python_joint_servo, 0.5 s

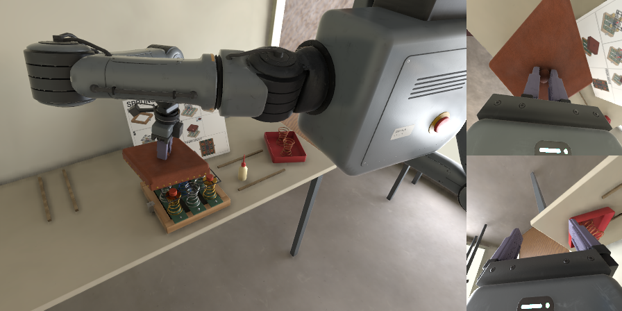R joints -41 8 -16 142 47 -77 -11, 251 -244 109, 34 0 -94, 33 94 12, 94. L joints 101 74 -115 127 -79 -15 17, 358 387 207, 9 13 -99, 82 -57 0, 22. Torso joints 637. Base. Camera -366 505 773, 70 -34 -62, -40 -92 5
right.servo_j([-0.723, 0.143, -0.271, 2.481, 0.814, -1.336, -0.189])
right.gripper.move(0.094)
left.servo_j([1.757, 1.294, -2.012, 2.219, -1.378, -0.263, 0.299])
left.gripper.move(0.022)
torso.move(0.637)
base.move(0.000, 0.000, 0.000)

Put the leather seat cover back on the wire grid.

right.servo_j([-0.720, 0.156, -0.278, 2.483, 0.818, -1.339, -0.179])
left.servo_j([1.728, 1.141, -2.038, 2.271, -1.352, -0.287, 0.496])
left.gripper.move(0.018)
